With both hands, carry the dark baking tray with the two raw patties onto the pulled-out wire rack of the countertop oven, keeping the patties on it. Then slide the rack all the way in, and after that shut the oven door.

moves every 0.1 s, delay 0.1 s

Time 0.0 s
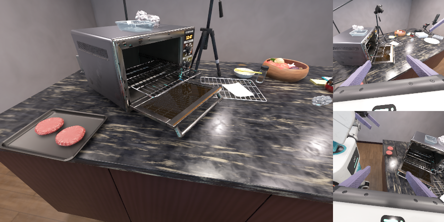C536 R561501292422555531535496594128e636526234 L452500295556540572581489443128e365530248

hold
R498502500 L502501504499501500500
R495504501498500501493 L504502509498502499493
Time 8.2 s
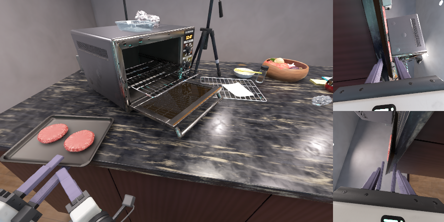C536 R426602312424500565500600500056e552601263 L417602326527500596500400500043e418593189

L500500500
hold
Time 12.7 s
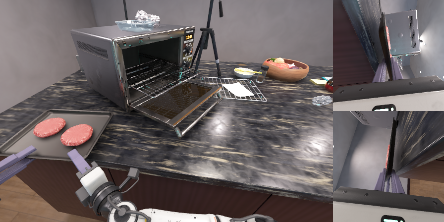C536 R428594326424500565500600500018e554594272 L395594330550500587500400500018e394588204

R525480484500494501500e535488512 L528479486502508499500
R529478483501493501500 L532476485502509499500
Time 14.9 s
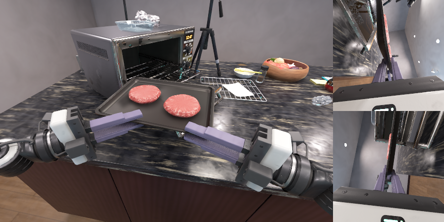C536 R515557317415500552500600500018e634555238 L487557329589500546500400500018e368559251

R517500520501503500500 L517498512e508504526
R518500522 L518499513e508502527
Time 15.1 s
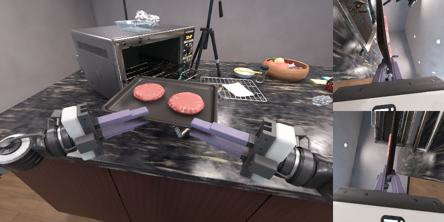C536 R518557320414501552500600499018e634555237 L490557332589500546500400500018e369557257

R519500525501504500500 L518498514502501499500e509500527
R519500526 L518498514e510497528
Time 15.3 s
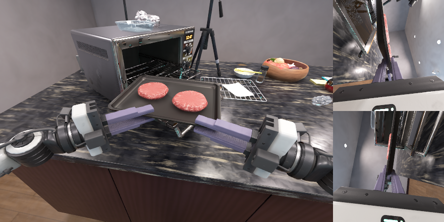C536 R522557324414501552500600499018e634555238 L494557336589500546500400500018e372556266

R518501529 L517498514502500499500e510491527
R520502533e496507509 L518499518503499498500e513491529
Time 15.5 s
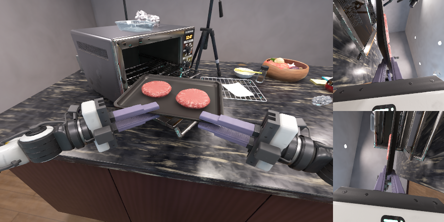C536 R525557327414501551500600499018e634555238 L496558338588501547500400500018e372556267

R522505539e496509513 L521504526503497498500e516487539
R521505544e494506519 L522504540502491498500e520480547
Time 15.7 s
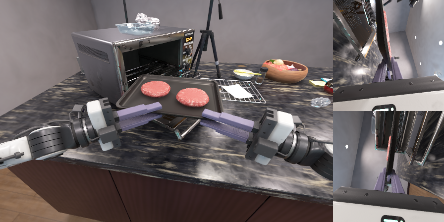C536 R528559335414500551500600499018e632557242 L499559339589500546500400500018e374558271

R521501550e490505523 L522499552503486499500e526469554
R520505552501505501500 L522503563502480500500e533470559
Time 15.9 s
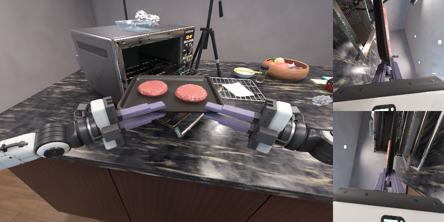C536 R531557340413501550501600499018e632556244 L501558340590499544499400500018e375556272

R519508554500503501500 L521506571502474500500e538477560
R515510551500502501500 L516508577502470501500e541485556
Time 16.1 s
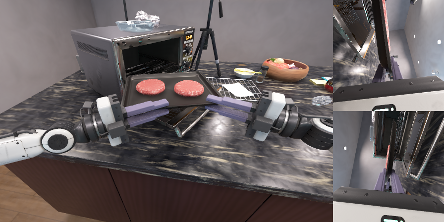C536 R534557351414501551501600500018e629557251 L504557343590498544498400501019e377552278

R511510546500502500500 L511510569502470503500e541495548
R504507540501500500500 L506507554502475501500e536503536
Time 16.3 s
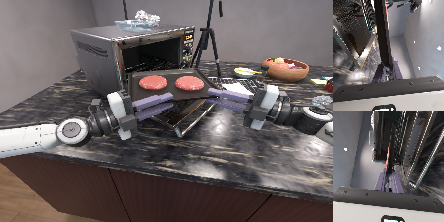C536 R537558362413501550500600499018e624558258 L507558354583499556498400501019e382548287

R496504533501497501500 L502503533503483499500e524508521
R493499531501497501500 L499497523503487499500e520504516
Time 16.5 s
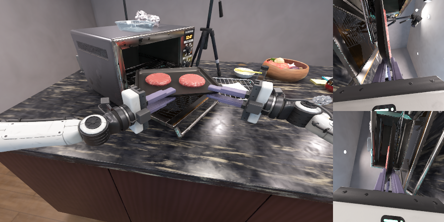C536 R539560371414501550501600499018e619559265 L508560366571500570500400501018e389548294

R494498531501499501500 L501496521502489500500e520502515
R495498530501500501500 L502496519502489500500e519502514
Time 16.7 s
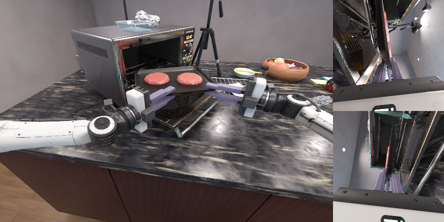C536 R539560379411502546501600499018e610557276 L508560372563500578499400500018e395548299

R494500526501500501500 L501498515503491500500e517505511
R493502522501500501500 L501500513503493500500e515505509
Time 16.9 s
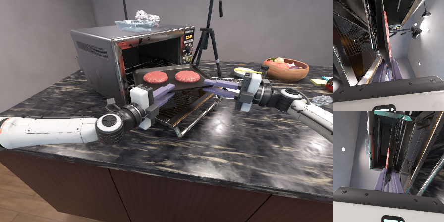C536 R538560384411501545501600499018e606556278 L507560375558500581499400501018e397548300

R495505516 L501502509502495500500e513505507
R496507509 L502505505502497500500e509508504
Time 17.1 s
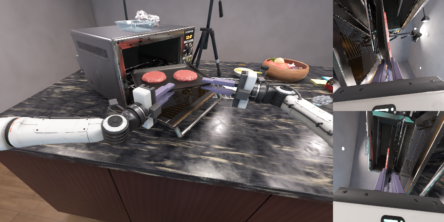C536 R538561388410502544502600499018e599555284 L507561378554500584499400500018e399549302

R497508505 L502506502e508507503
R496508503501501502510 L502505501e506506502
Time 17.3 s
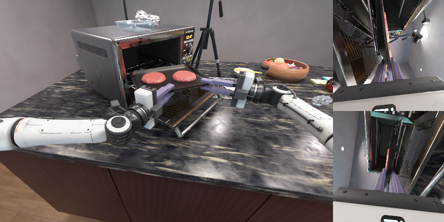C536 R537563390410502544502600499018e595555286 L507563379552500585499400500018e400550302

R497506502501501502503 L503502500e505505502
R497503501501501502522 L503500500e505504502
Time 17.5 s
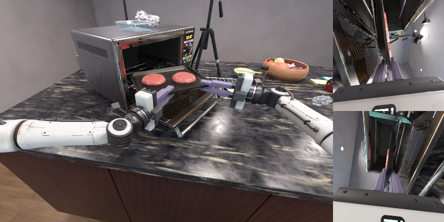C536 R537564391410502544502600500017e594555286 L507564379552500586499400500018e401551302

L503499500e503504501
Le502505500
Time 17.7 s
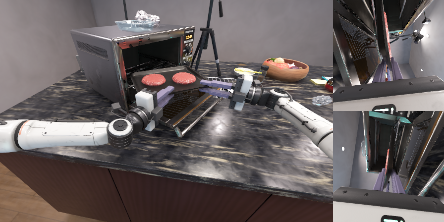C536 R536564391410500543500600500021e593556287 L508565379551500586500400500018e401551303

hold
R501502501499501500500
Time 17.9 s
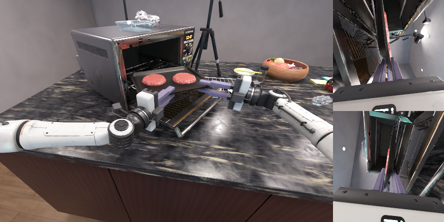C536 R536565391410500544500600501040e593557287 L508565379551500586500400500018e401551303

hold
hold
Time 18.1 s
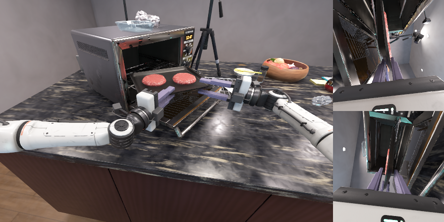C536 R537565391411500545500600500039e594557286 L508565379551500586500400500018e401551303

R500500500
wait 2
L500499501
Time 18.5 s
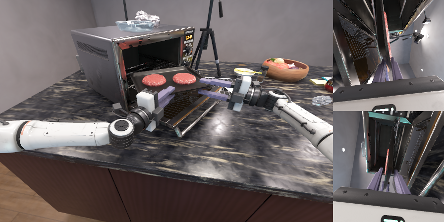C536 R537565391411500545500600500039e594557286 L508565379551500586500400500018e401551303

R500501500e498498500 L500500501e502499501
Re496495501 Le503497500
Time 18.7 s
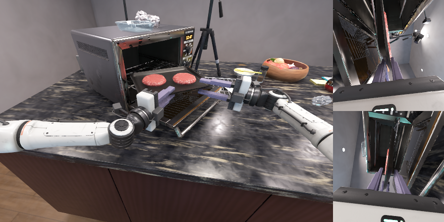C536 R537566391411500545500600500039e593557286 L508566379551500586500400500018e402551303

Re493492502 Le503497499
Re491490502 Le503497499
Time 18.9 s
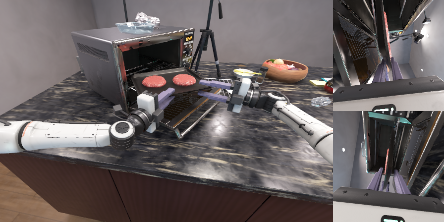C536 R537569391411500545500600500039e592558287 L508568379551500586500400500018e402552303

Re490488503 Le503496499
R500500500e490488503 Le503497499
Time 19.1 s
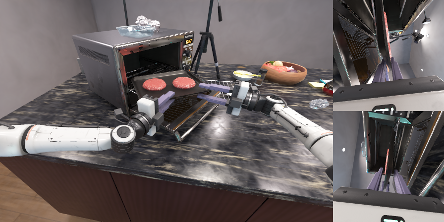C536 R536571391411500545500600500039e591560287 L508571379551500586500400500018e402554303

Re491490503 L500499500e503498499
Re493493502 Le502499499
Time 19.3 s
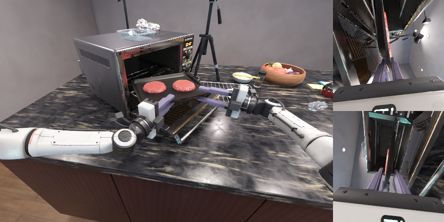C536 R537574391411500545500600500039e589560288 L508575379551500586500400500018e403556303

hold
hold
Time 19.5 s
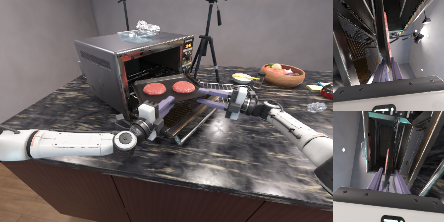C536 R537576391411500545500600500039e587560288 L508576379552500586500400500018e403557302

hold
hold
R503499498 L500499500502499499500
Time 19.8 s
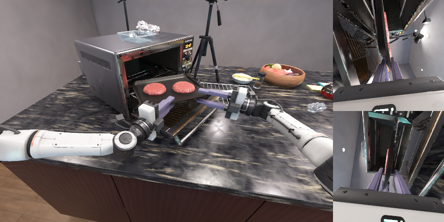C536 R537576391411500545500600500039e587560288 L508576379552500586500400500018e403557302

R507499496 L501499501
R516499492 L503499503502496499500e509497506
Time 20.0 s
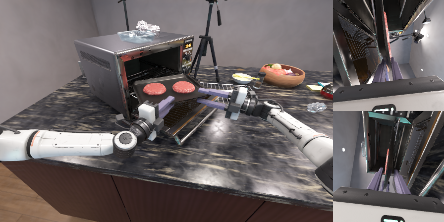C536 R537576391411500545500600500039e588560288 L508576379551500586500400500018e403557302

R524498488 L505498505502494499500
R532498483 L509498508502492499500
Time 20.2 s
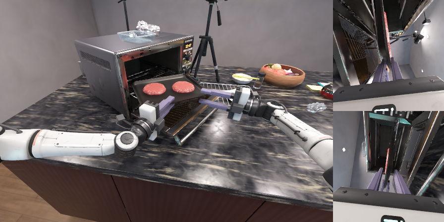C536 R540576389411500545500600500039e592561286 L508576380549500587500400500018e405556304

R535496478500501500500 L509497510502490499500
R535491476501502500500 L509497511502490499500
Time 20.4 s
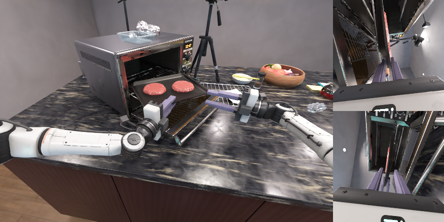C536 R549576384411500545500600500039e604562278 L510576382541500591500400500018e413557307

R531488476501502500500 L509497511502490499500
R522487480500502500500 L508497512502489499500
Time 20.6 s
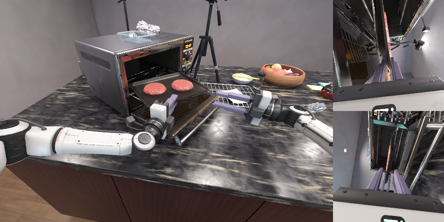C536 R557573379412500547500600500039e612562271 L512576385534500594500400500018e419559309

R514489484 L508497512502489499500
R508491490500501501500 L508497513502489499500
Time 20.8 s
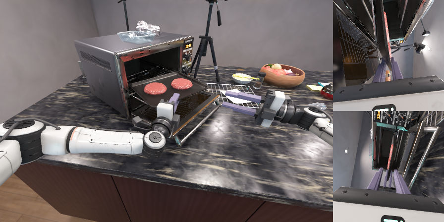C536 R561571375413501549501600500039e617561267 L514576387525500597500400500018e426560310

R504495495 L507497513502489499500
L506498512502490499500
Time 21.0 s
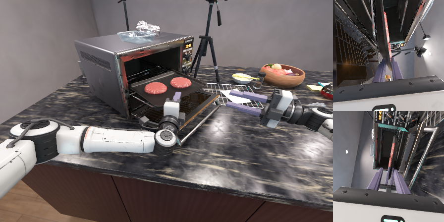C536 R562569373413500549500600500039e619561265 L516576390517500599500400500018e434561311

L505499511502492499500
L503499507502495499500
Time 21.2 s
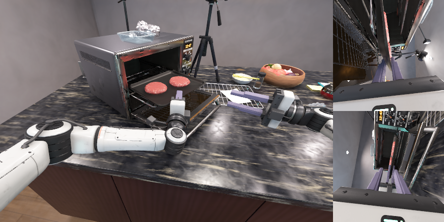C536 R563569373413500549500600500039e619561265 L517576393511500599500400500018e437562311

L501500504500496500510
hold
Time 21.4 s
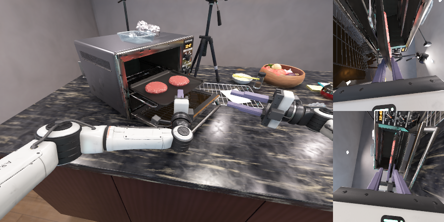C536 R562569373413500549500600500039e618561265 L517576394506500600500400500018e441562311

hold
hold
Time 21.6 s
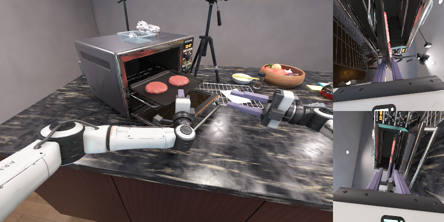C536 R562569373413500549500600500039e618561265 L517576395504500600500400500028e442563312

L500501500500500500506
L501501499
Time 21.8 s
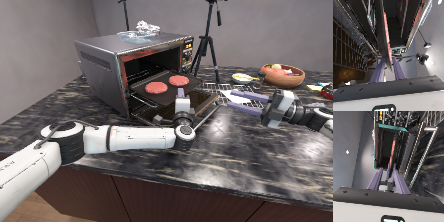C536 R562569373413500549500600500039e618561265 L517576395504500600500400500028e442563312

L503501498
L507501494
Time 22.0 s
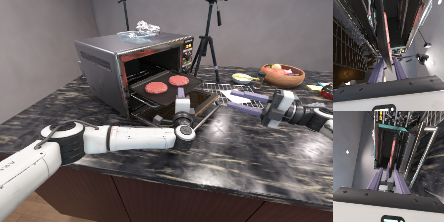C536 R562569373413500549500600500039e618561265 L517576395504500600500400500034e442563311

L512500489
L517500485500499499500
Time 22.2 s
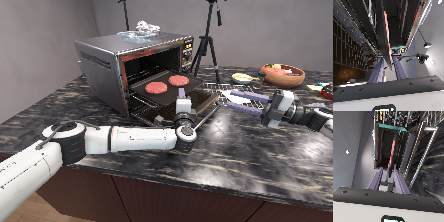C536 R562569373413500549500600500039e618561265 L519576394504500600500400500034e444563311

L520500485499499497500
L518499491499498494500
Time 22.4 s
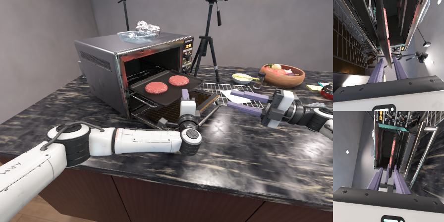C536 R562569373413500549500600500039e618561265 L524576390504500600499400500034e449564311

L514498497499497490485
L510497503498496487500
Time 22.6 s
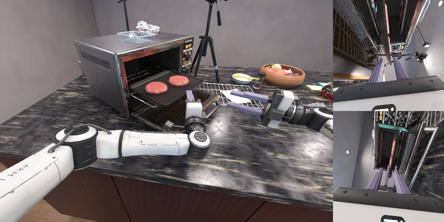C536 R562569373413500549500600500039e618561265 L527576388502501600495400501034e451565310

L508497507498495485466
L507497509498495484500
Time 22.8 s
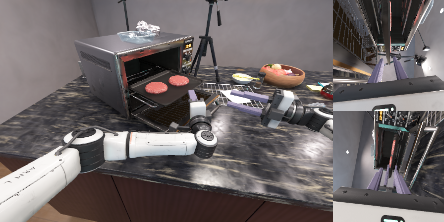C536 R562569373413500549500600500039e618561265 L529575389498502600482402502015e458566308

L507497509498495484500
L506497508498496485500e518507492
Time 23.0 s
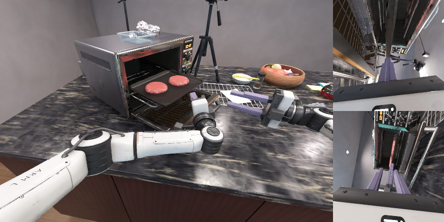C536 R562569373413500549500600500039e618561265 L531575391495504600470405502000e463567307

L505497506498496487500e516509491
L503499505498497491500e512505494
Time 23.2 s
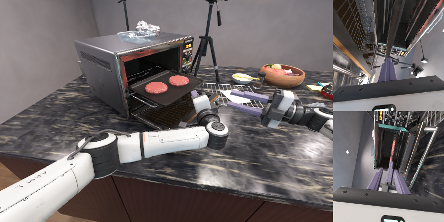C536 R562569373413500549500600500039e618561265 L532574393492507599459409503000e466569305

R500499500 L503499503499499495500
L501499501500500498500
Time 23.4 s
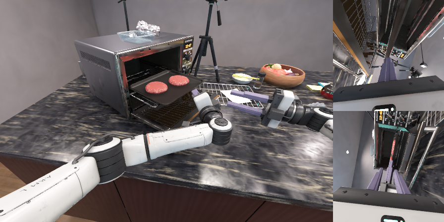C536 R562569373413500549500600500039e618561265 L533573394490509599454411503000e468569304

hold
hold
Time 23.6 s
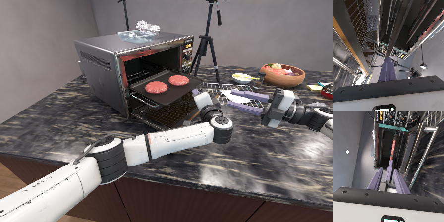C536 R562568373413500549500600500039e619561265 L533573394491509599453412503000e468569304

hold
L497500503500499500500
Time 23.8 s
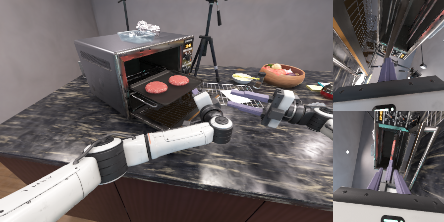C536 R562568373413500549500600500039e619561265 L533573394491508599453412503000e468569304

L493500506499498500500e501503498
L487500510498497499500e499505498
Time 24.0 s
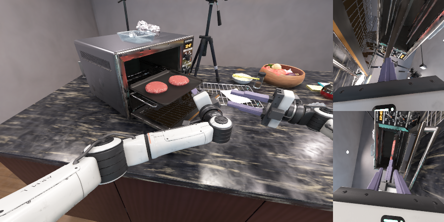C536 R562568373413500549500600500039e619561265 L532573395489509599453412503000e468568304

L481501514498496499500e496502500
L477500519498497500500
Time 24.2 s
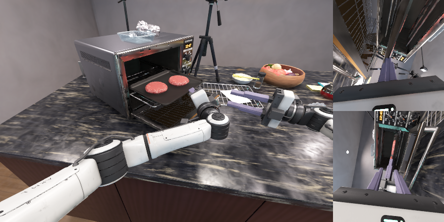C536 R562569373413500549500600500039e618561265 L529573398487511599452412503000e468570304

L474500522498497500500
L473500523499497500500
